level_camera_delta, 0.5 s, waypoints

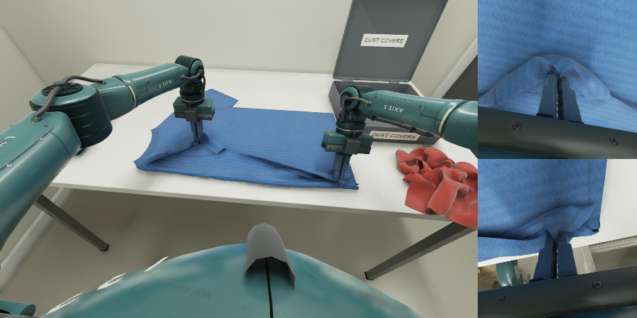R 282 480 364, -3 90 -44, 100 -1 -10, 4. L -133 467 515, -2 99 -10, 99 1 -11, 4. Base. Head 6 49. Camera 1320, 0 75 66, 100 0 0

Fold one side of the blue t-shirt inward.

R500500500499500500501 L500502500502500500496 B500500500
